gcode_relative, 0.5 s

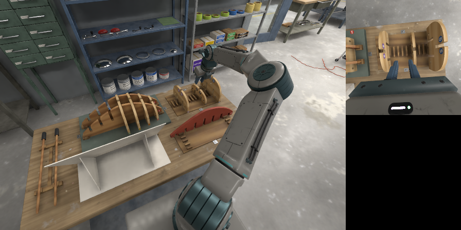R 647 -342 1050, 35 1 -94, 2 -100 -1, 28. Base. Camera -4 117 1610, 62 -28 -74, -41 -91 0

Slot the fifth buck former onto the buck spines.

G91 G1 X-13.9 Y-112.9 Z-14.2
